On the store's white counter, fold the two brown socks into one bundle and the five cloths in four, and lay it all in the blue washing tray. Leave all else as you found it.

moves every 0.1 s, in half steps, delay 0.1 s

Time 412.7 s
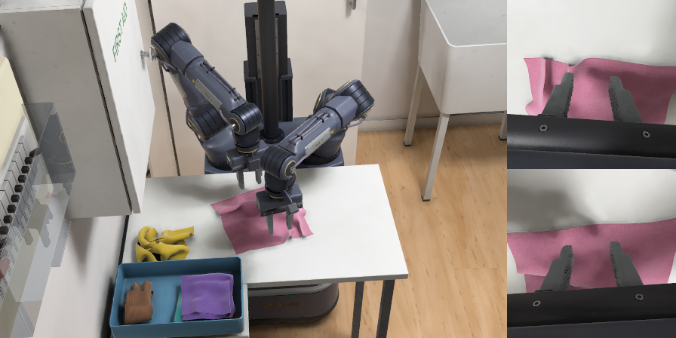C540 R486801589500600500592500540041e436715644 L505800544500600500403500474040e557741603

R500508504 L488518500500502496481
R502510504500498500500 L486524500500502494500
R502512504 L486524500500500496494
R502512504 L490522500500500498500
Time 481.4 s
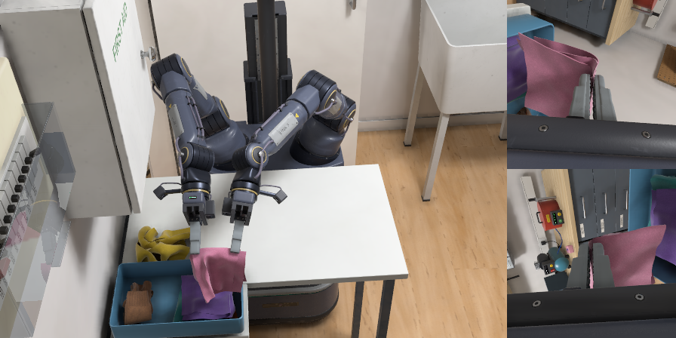C540 R455765492499545411499589545003e436725620 L478765493482542411511411455004e532738610

R473508463490502502500 L475508461488500504500
R477506469492502502500 L479508467490500504500
R483506475494502500500 L483506473492500502500
R490502486 L492502486
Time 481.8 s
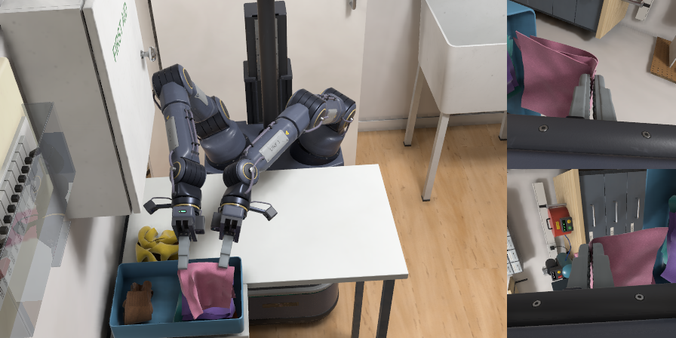C540 R449767484497539408498592539003e437729614 L471767484481535408512408462004e525748604

hold
L504496502
hold
hold
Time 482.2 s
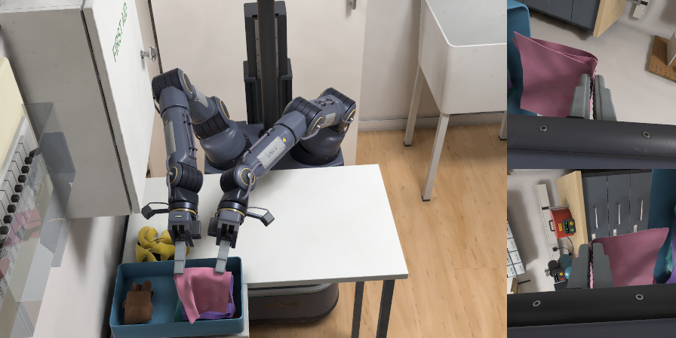C540 R448767482497538407499593538003e437731612 L470767481481534408513408464004e524752602

hold
hold
hold
R504498504 L504496504
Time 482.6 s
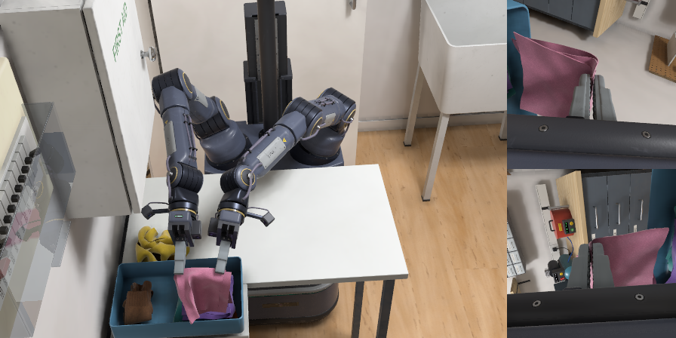C540 R448767482497538407499593538003e437731612 L470767481481534408513408464004e524752602

hold
R504496502
hold
hold
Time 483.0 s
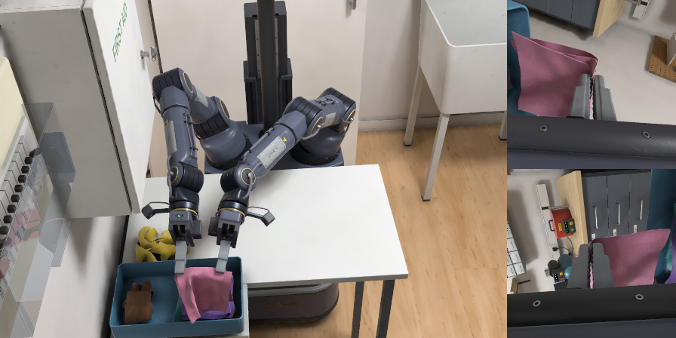C540 R448767482497538407499593538003e437731613 L470767481481534408513408464004e524752602

hold
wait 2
L502498504498500500500
hold
hold
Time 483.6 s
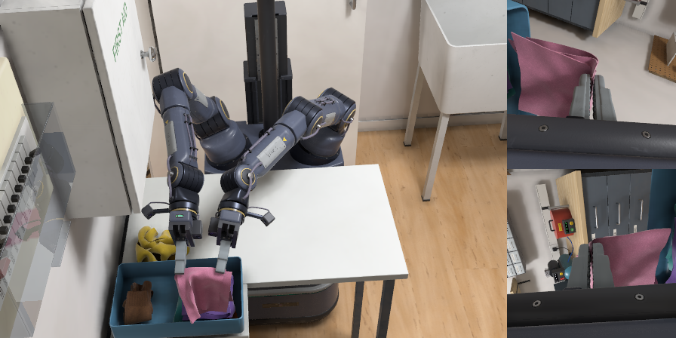C540 R448767482497538407499593538003e437731612 L470767482481533408513408464004e524751602

hold
hold
hold
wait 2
R498508492492500502500 L500510492496500500500
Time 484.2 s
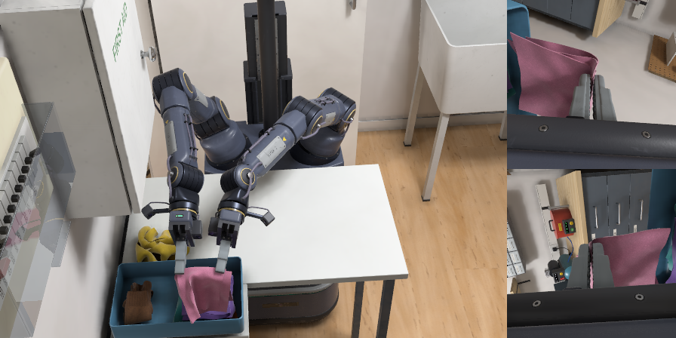C540 R448767482497538407499593538003e437731612 L470767482481533408513407464004e524751602

R495520484488500502500 L497520482492500502500
R495528482488500500500 L497526480490500502500
R494526486492500500500 L498520488490500500500
R498524494 L500520494
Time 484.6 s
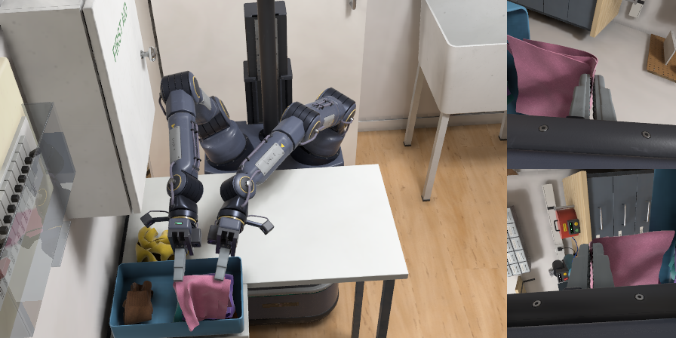C540 R447771478497532405498595532003e444731610 L469771478481529406513406468004e522755600

R500524502504502500500 L502518502504500500500
R502514510508502500500e444506498 L506516510510500500500
R500506514510502500500e426508500 L504512514512500500500
R501506516512500500500e438510500 L503514516514500498500
